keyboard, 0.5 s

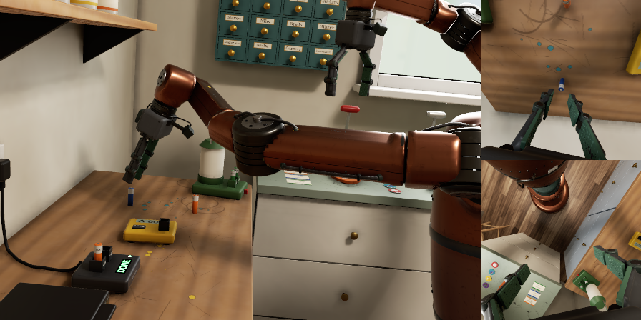R 282 101 1269, 0 100 0, -72 0 -69, 138. L -246 351 1265, -36 93 11, -28 0 -96, 36. Camera 444, 2 22 97, 100 -9 0

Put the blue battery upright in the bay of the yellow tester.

L> f33 w1 q1
